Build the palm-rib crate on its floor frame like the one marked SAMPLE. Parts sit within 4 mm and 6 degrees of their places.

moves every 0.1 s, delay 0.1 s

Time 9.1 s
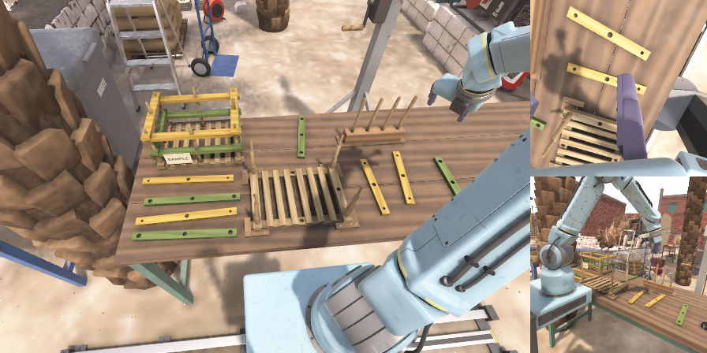C554 R626609366533593518557496418072e583525288 E494554

R443512542503477498500e497507520
R440511538503477498500e496507519
R438510534503477499500
R435511530503478499500
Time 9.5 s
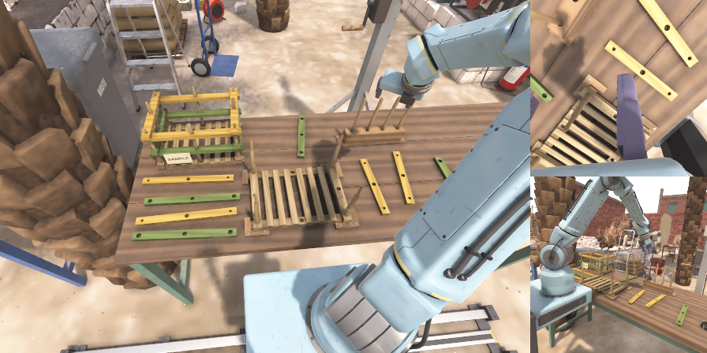C554 R601614386528590532581496442072e581528298 E494554

R433511525503478500500
R431511521503477500500
R432510516503477500500
R429511511503477500500
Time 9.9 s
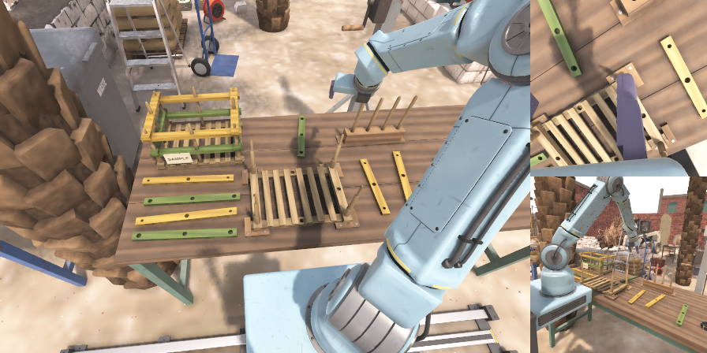C554 R568619399513588545597497477072e576530307 E494554

R429511507504478500500
R428511503504478501500e485506518
R429511498503478501500
R429511493502477501500
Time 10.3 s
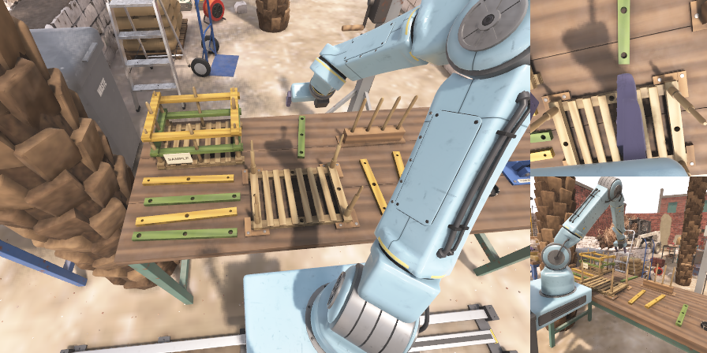C554 R541623402499586551600497506072e570533315 E494554

R428510488503477502500
R431510484503478502500
R431511479503478502472
R432511475502478502500e478507513
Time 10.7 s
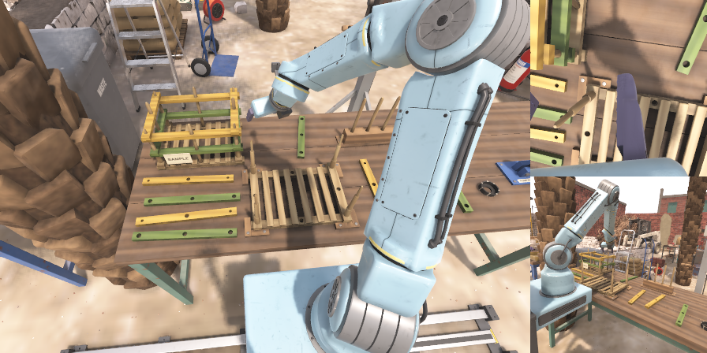C554 R506629397478583550590498543072e560535322 E494554

R435513471502478502500e478508513
R440518469502478503500
R443523466502479503500e477514517
R448528464501480502500e488526527
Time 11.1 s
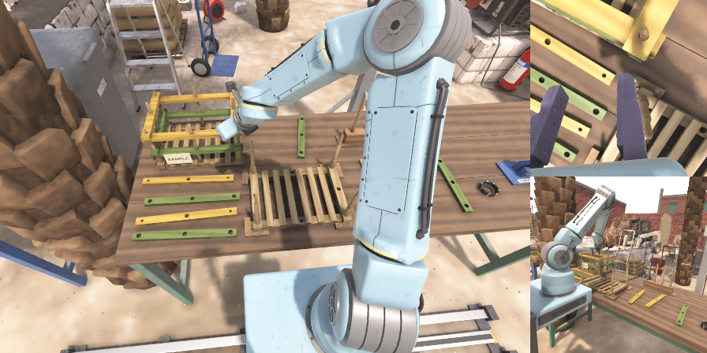C554 R478636385459581543571499570044e549539328 E494554

R451530462501480502500e493535533
R452531459501480503500e490539534
R452531456501480503500e487544534
R455532453501479503500
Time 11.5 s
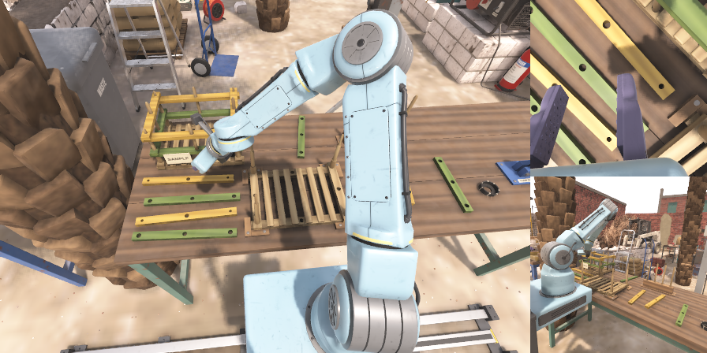C554 R455649368446579530547499588044e544552340 E494554

R459532451501479503500
R463530451500480503500
R468528453500482503500
R475524459500484502500
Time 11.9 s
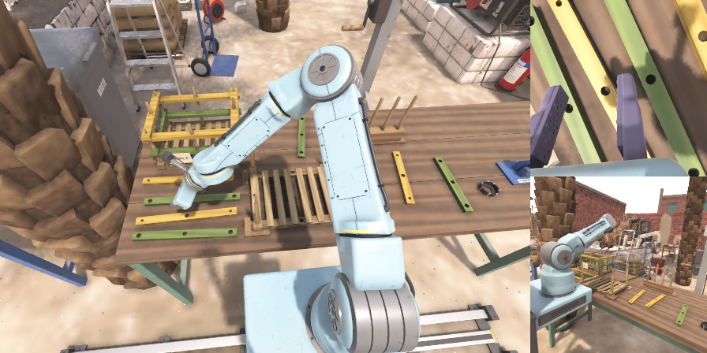C554 R437663347436576512518500598044e534571352 E494554

R480520466500487502500
R486515474500490502500
R491511482500494501500
R495505490500496500500
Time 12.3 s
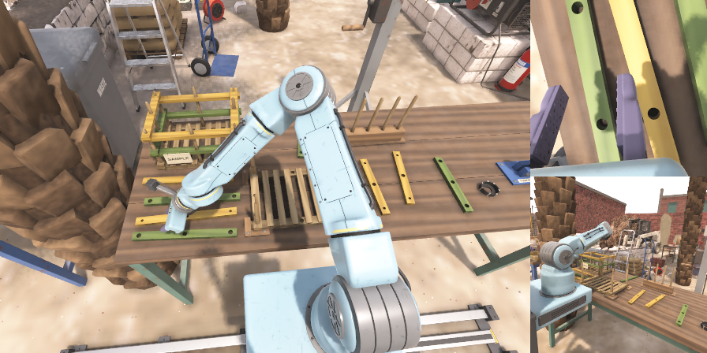C554 R429671333433574501501500600044e525582355 E494554

hold
hold
hold
R499510498
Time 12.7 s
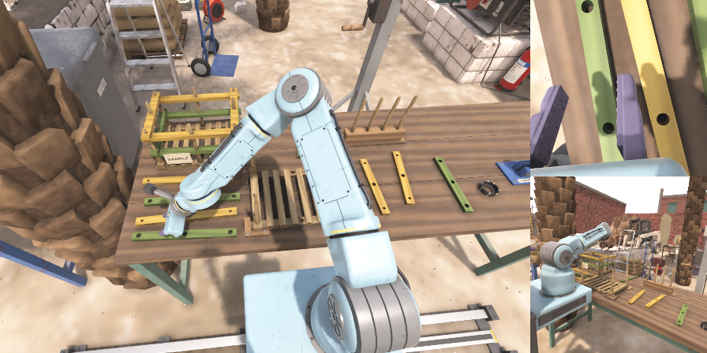C554 R428671332433574499498500600044e522584355 E494554

R497521496
R495527494
R495526494500499501500e496534507
R498521495e500529506
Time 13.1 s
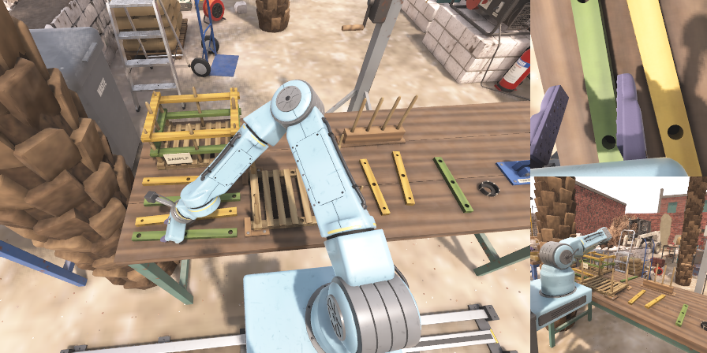C554 R427679330433574499498500600044e520592357 E494554

R500515496500500500473e499519503
R500507496e500511502
Re503507502
hold
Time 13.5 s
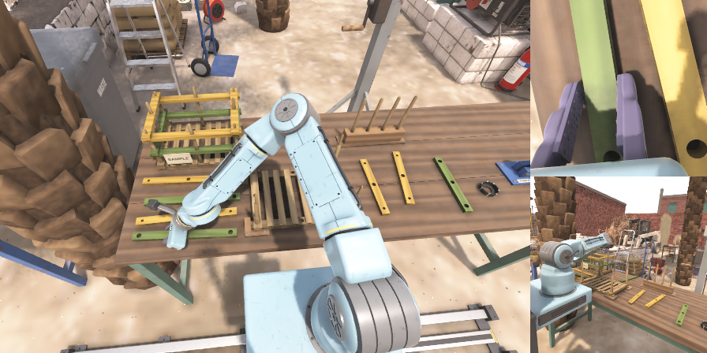C554 R426686328433574499498500600025e520602359 E494554

hold
hold
R500488500
R501474500
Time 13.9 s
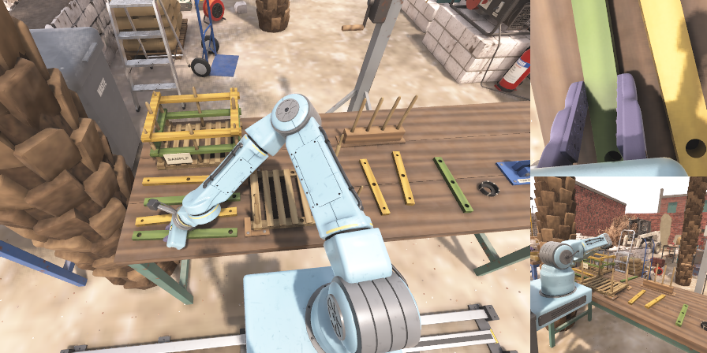C554 R426685328433574499498500600025e521602359 E494554

R503460501
R505452503
R508448504
R509446505
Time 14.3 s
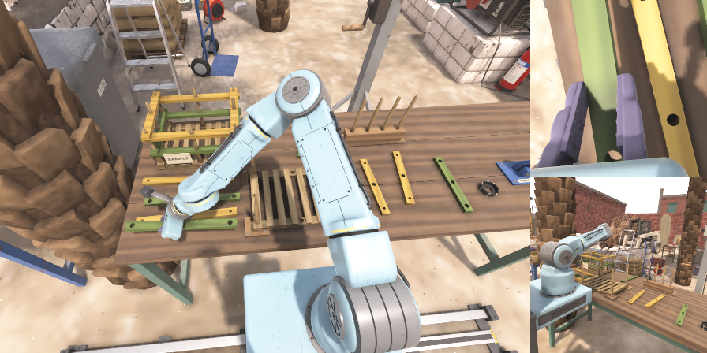C554 R428667329433574499498500600025e523585356 E494554

R509446506
R509448506
R510456507e510446464
R511464507e505451461
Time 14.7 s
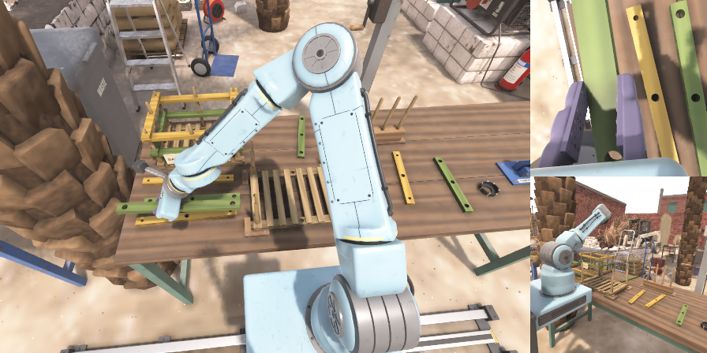C554 R432644332433574499498500600025e528557343 E494554

R512470509e496451453
R522474515500499500500e499456452
R536476526e509463457
R545486529e518478476
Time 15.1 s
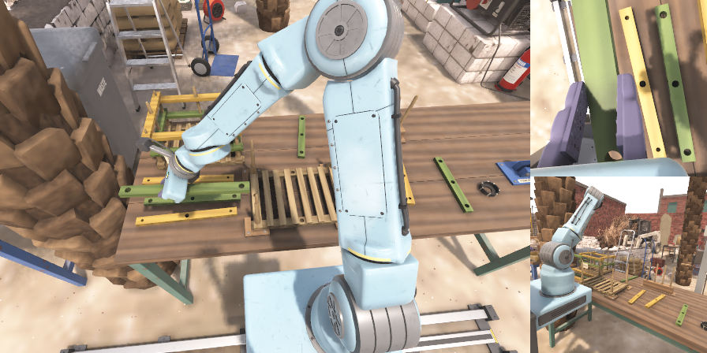C554 R441631337432574498497499600025e530538325 E494554

R545497530499499499500e522492493
R545501531e522497499
R546500530500499500500e522498499
R545500530
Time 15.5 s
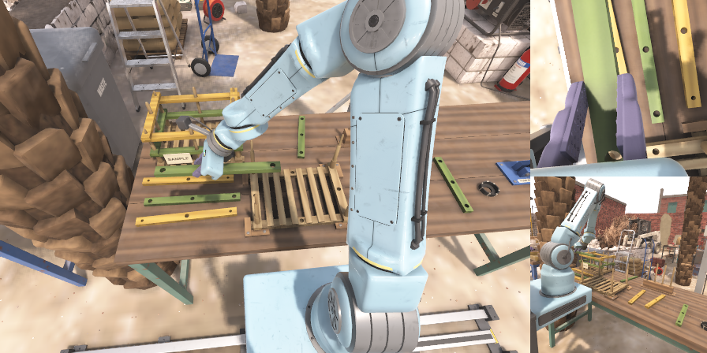C554 R461629350433574497495500600025e538531318 E494554

R545500531
R545500530
R545500530500499500500
R546500530
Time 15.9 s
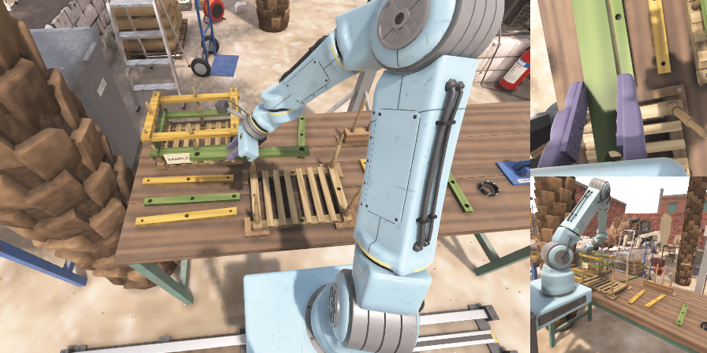C554 R481629362433574496495500600025e547532319 E494554

R545499530
R545499530500499500500
R544501530
R539505527
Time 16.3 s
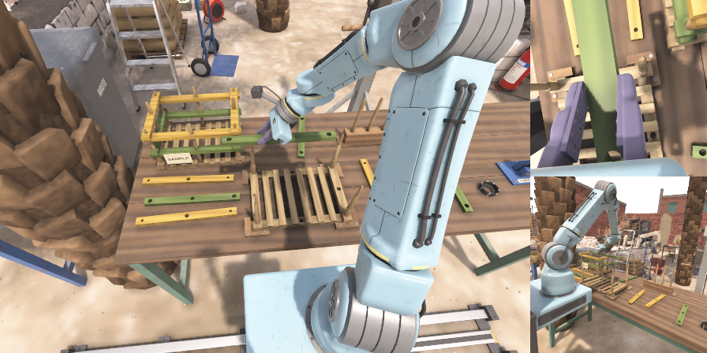C554 R502629375433574495493500600025e556534321 E494554

R532509521500500499500
R520513513
R510515507500500500500
R502510502
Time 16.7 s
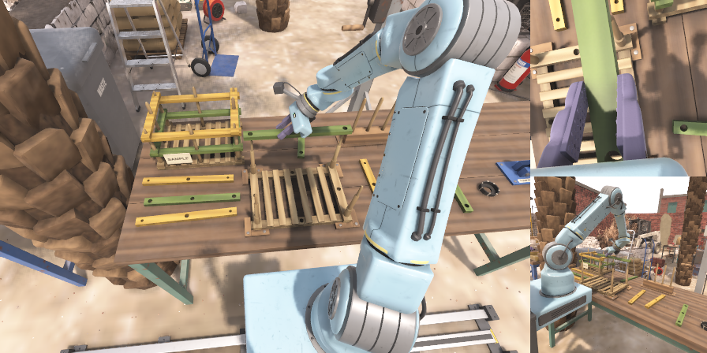C554 R514634383433574495492500600025e562539326 E494554

hold
hold
R500500500
hold
R500504500
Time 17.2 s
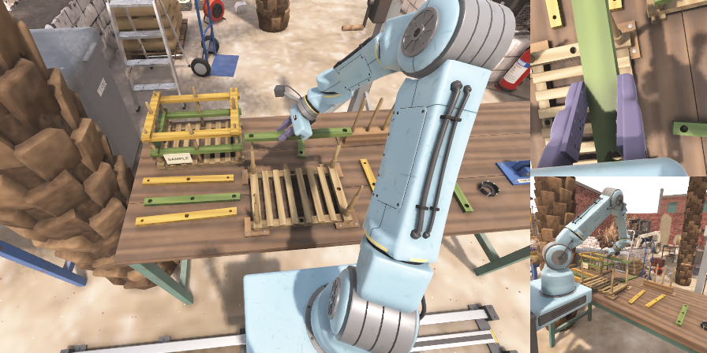C554 R514635383433574495492500600025e562541328 E494554

R499510500500500499500
R499514501
R500515500
R501520500
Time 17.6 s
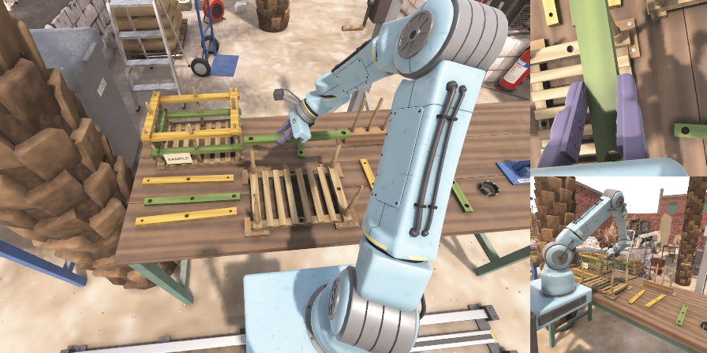C554 R514639383433574495492500600025e562543330 E494554

R501525500
R500524500
R500521499
R500525500e507517513
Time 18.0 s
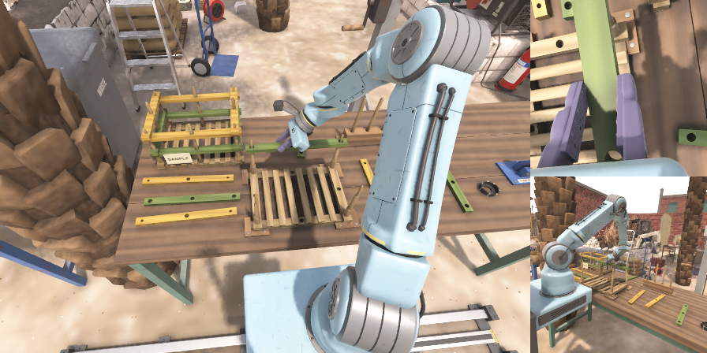C554 R514649383433574495492500600025e564548335 E494554

R500530500
R500529500
R500525500
R500519500
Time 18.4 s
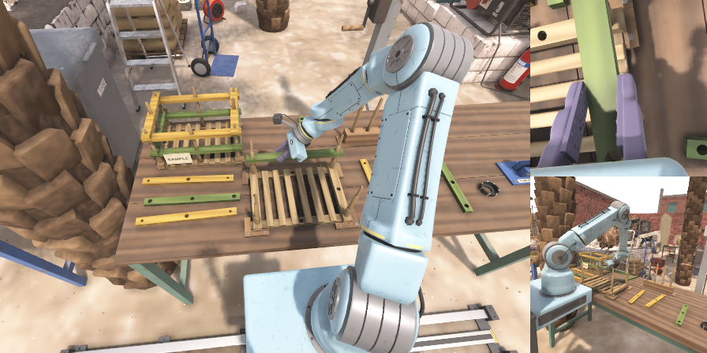C554 R514661383433574495492500600025e566557341 E494554

R500513500
R500507500
hold
hold
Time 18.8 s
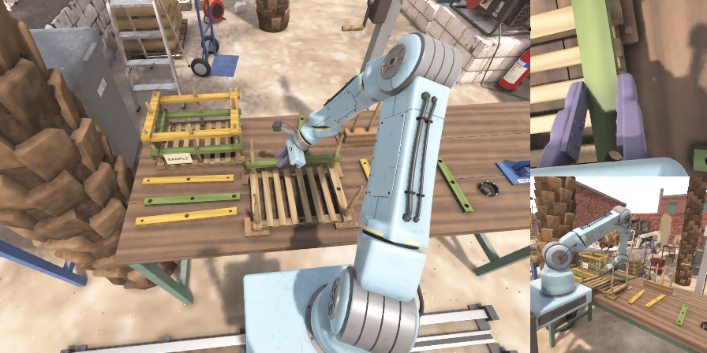C554 R514667383433574495492500600025e567561344 E494554

R500500501501500500518
hold
R500498502
R499495502
